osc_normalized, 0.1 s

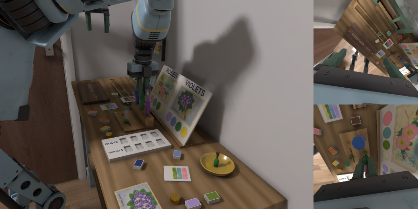R 385 -348 118, -1 0 -100, 89 -46 -1, 13. L 498 14 321, 0 0 -100, 0 -100 0, 110. Base. Camera -281 -859 443, 76 50 -41, 57 -82 4

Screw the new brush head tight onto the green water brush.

[0.001, -0.003, 0.000, 0.002, -0.003, -0.314, 1.00, 0.000, 0.000, 0.000, 0.000, 0.000, 0.000, -1.00, 0.000, 0.000, 0.000]
